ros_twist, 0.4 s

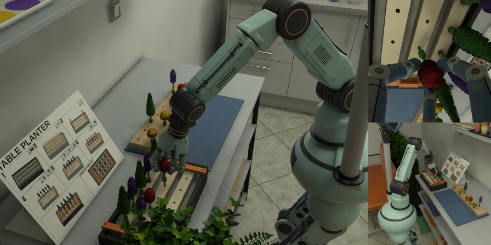R 454 372 150, 29 0 -96, 94 -17 29, 28, tips 0 -23 146, 18 10 146, -20 11 146. Base. Camera 80 1215 981, 28 -76 -59, -94 -34 0

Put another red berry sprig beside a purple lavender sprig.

twist: {linear: {x: 0.001, y: 0.000, z: -0.007}, angular: {x: 0.00, y: 0.00, z: 0.00}}
gripper: {position: 0.013}
thumb: {thumb_x: 0.000, thumb_y: 0.000, thumb_z: 0.000}
index: {index_x: 0.000, index_y: 0.000, index_z: 0.000}
middle: {middle_x: 0.000, middle_y: 0.000, middle_z: 0.000}
cmd_vel: {linear: {x: 0.000, y: 0.000}, angular: {z: 0.000}}
